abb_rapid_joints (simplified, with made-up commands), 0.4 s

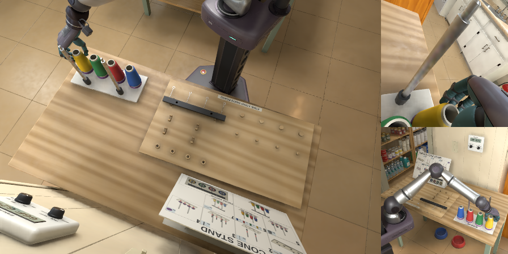R joints 12 62 -47 74 86 43 -68, 615 -361 107, 1 3 -100, 94 -34 -1, 43, tips 14 18 125, 21 75 126, 4 75 126, -12 69 121, -28 71 110. Torso joints 755. Base. Camera 764 361 871, -27 -20 -94, -65 76 2
MoveAbsJ [11.9,61.8,-46.5,74.5,85.6,42.7,-68.0], v10, fine, tool0;
g_MoveTo 42.6;
Set_thumb [14.3,17.6,124.6];
Set_index [20.9,75.4,126.2];
Set_middle [3.9,74.9,125.6];
Set_ring [-12.3,69.2,121.3];
Set_little [-27.5,71.2,109.7];
Set_torso [754.9];
Set_base [0.0,0.0,0.0];

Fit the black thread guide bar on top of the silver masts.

MoveAbsJ [11.7,61.9,-46.7,74.4,85.5,42.7,-67.6], v10, fine, tool0;
g_MoveTo 58.3;
Set_thumb [15.3,10.2,124.4];
Set_index [20.9,83.9,125.6];
Set_middle [3.9,83.0,125.5];
Set_ring [-12.3,83.4,121.3];
Set_little [-27.7,84.8,108.9];
Set_base [-0.1,0.1,0.0];
